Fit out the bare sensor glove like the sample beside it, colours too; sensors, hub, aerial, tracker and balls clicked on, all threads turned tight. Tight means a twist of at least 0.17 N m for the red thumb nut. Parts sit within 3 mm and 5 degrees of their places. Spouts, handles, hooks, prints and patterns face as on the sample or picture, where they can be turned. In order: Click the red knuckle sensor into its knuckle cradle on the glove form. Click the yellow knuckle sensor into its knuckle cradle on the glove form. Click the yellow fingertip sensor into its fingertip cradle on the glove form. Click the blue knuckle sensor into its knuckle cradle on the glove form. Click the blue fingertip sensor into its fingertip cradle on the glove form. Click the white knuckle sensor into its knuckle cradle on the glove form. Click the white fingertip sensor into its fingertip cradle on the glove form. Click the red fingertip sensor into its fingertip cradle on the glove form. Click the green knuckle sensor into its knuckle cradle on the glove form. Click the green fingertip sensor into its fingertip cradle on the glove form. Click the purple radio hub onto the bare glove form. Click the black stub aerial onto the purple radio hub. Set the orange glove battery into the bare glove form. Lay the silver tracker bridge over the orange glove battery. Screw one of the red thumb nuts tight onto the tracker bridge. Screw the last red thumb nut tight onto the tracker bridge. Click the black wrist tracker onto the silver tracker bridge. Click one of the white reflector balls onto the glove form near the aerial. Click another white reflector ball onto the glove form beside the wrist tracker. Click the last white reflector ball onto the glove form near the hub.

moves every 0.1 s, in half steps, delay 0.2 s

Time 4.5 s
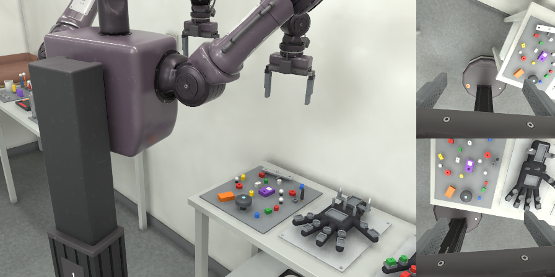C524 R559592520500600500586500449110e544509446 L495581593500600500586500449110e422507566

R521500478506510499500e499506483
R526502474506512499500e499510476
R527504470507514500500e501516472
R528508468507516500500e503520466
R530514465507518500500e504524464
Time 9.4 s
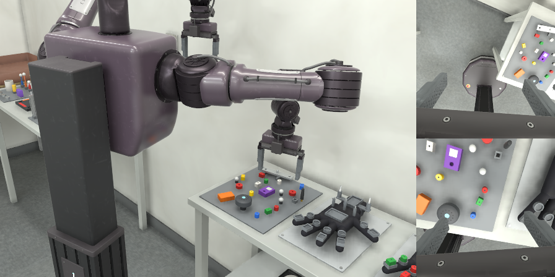C524 R558652516500600500587500450110e568560449 L492582593500600500587501450110e417508569

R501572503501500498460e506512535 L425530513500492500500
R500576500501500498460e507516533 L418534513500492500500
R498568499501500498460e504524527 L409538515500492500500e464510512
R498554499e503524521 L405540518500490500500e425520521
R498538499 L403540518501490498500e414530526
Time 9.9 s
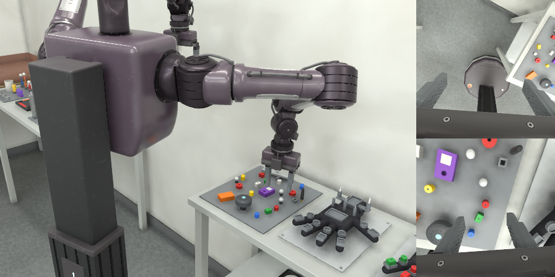C524 R559671519500600499587499451046e570564457 L473591598500600500590500456110e398510575

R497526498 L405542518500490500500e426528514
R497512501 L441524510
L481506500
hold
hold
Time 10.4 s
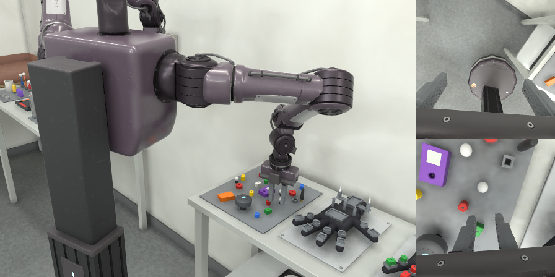C524 R558679519501600500587499451027e570567459 L452600602501600500593499463110e382516578

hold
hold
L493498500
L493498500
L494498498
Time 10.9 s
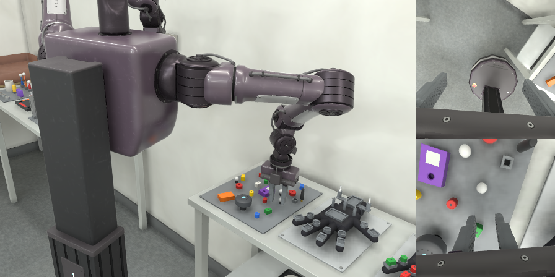C524 R559679519501600500587499451027e570567459 L453600602500600500593500463110e382515578

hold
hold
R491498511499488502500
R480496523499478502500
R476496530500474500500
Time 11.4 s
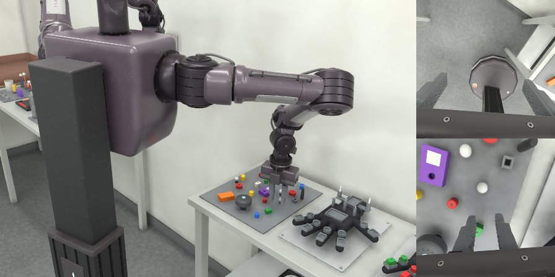C524 R558679520500600500589500454027e570567460 L452600602500600500593500463110e381515578

R475498531500472500500
R476498530500472500500
R478498526500476500500
R483500520500482500500
R487502513500486500500
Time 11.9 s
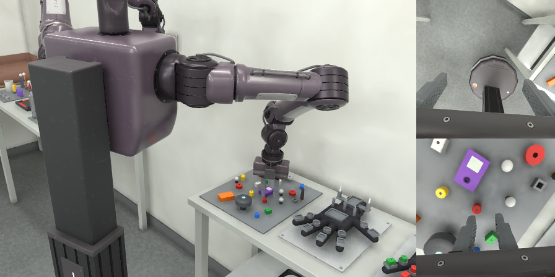C524 R552679528500600500597500478027e570567470 L452600602500600500593500463110e381515578

hold
R497498501
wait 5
R501498498
hold
hold
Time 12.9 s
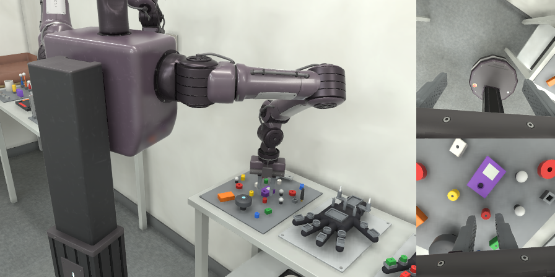C524 R551679530500600499599500484027e570567472 L452600602500600500593500463110e381515578

hold
R497512498
R497526498
R498526499
R498518499501500498500e499504513
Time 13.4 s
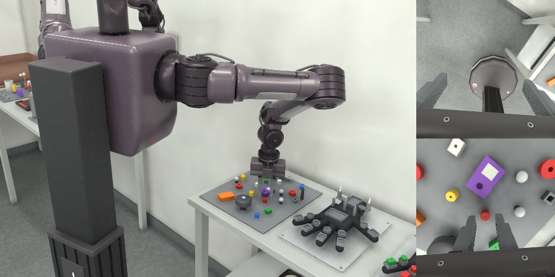C524 R551682530500600499599500484027e570569473 L452600602500600500593500463110e381515578

R498508499
hold
hold
R498498499500500500473
hold
hold
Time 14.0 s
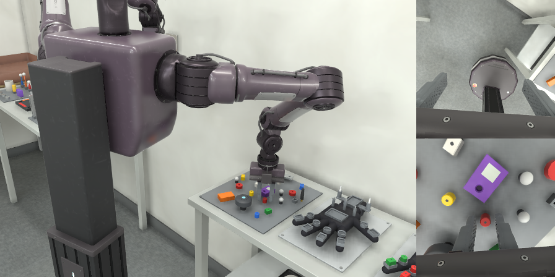C524 R551685530500600500599500484027e569569474 L452600602500600500593500463110e381516578

hold
hold
hold
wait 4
R498478499
R499458497
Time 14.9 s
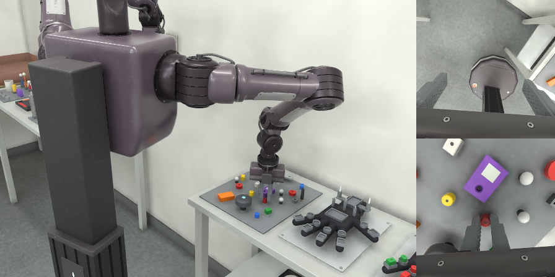C524 R551685530500600500599500484014e569569474 L452600602500600500593500463110e381516578

R503444492500502500500
R508436484500504500500
R519434467500506500500
R530440450500506500500
R541454436500506500500
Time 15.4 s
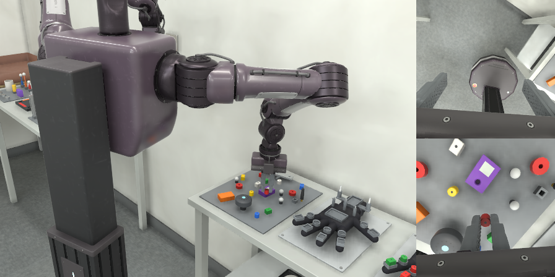C524 R552671528500600500598500482014e570564464 L452600602500600500593500463110e381516578

R552468424500506500500
R556482417500508500500
R557492415500508500500
R555498414498506499500
R553502418498506499500
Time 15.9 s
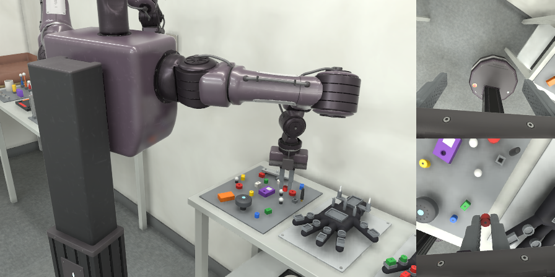C524 R566662508500600501597500475014e565564437 L452600602500600500593500463110e381516578

R548508426498506499500
R541512436500506500500
R530518453500504500500
R521524468
R509526482499502497500
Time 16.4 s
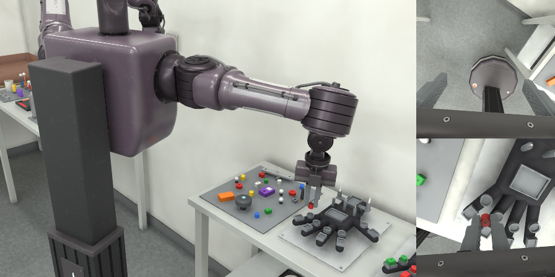C524 R580664488500600500595501470014e557566423 L452600602500600500593500463110e382516578

R500522496
hold
R497500501
hold
hold
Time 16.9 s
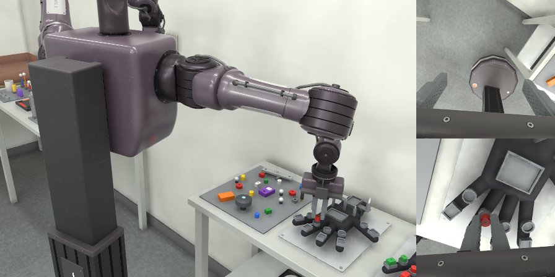C524 R582670485501600500595499469014e558566424 L452600602500600500593500463110e382516578

R497504498
R496512500
R497514501
R498514499
R498518499500500500500
R498526499
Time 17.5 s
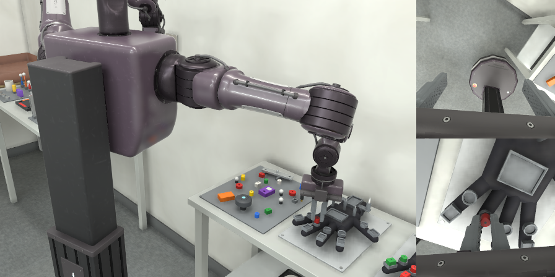C524 R582672485500600500595500469014e558566425 L452600602500600500593500463110e382516578

R498518499
R499508497
R499504497
hold
hold
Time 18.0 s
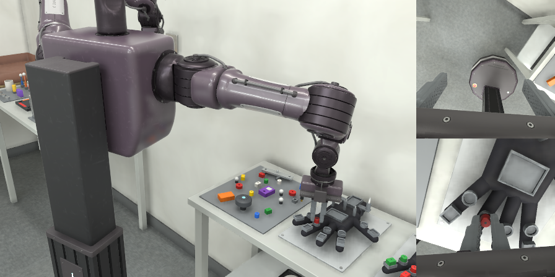C524 R582672485500600500595500469014e559566425 L452600602500600500593500463110e382516578

hold
R498500499
R498496499
hold
hold
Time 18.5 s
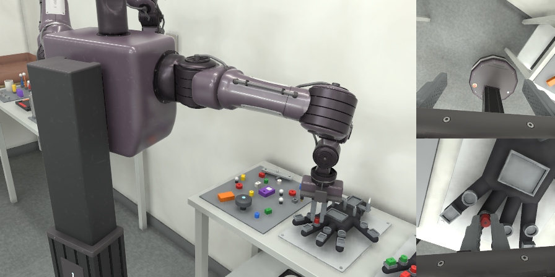C524 R582672485500600500595500469014e558566425 L452600602500600500593500463110e382516578

hold
R498494499
hold
hold
R497502501500500500510
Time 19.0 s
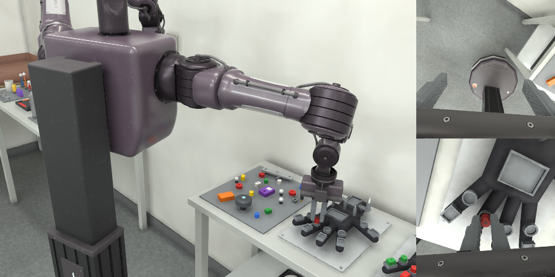C524 R582672485500600500595500469014e558566425 L452600602500600500593500463110e381516578

R497502501500500500506
hold
hold
hold
hold
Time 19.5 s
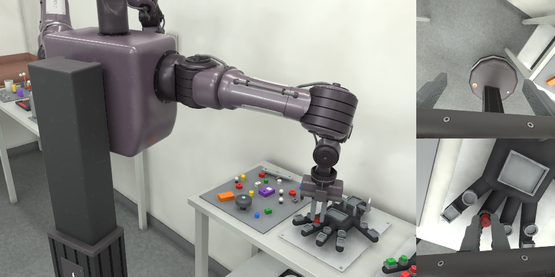C524 R582672485500600500595500469020e559566425 L452600602500600500593500463110e382516578

R497496498
R497488498
R498482499
R498486499
hold
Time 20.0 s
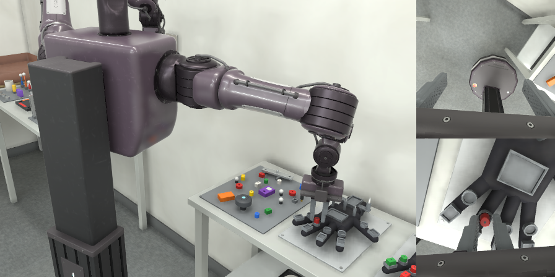C524 R582671485500600500595500469020e558566424 L452600602500600500593500463110e381516578

hold
R497498498500500500480
hold
hold
R497498501
hold
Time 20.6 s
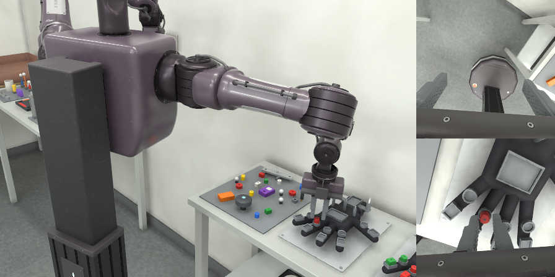C524 R582670485500600500595500469020e558566424 L452600602500600500593500463110e382516578

hold
hold
R497504498
R497512498
R498522499
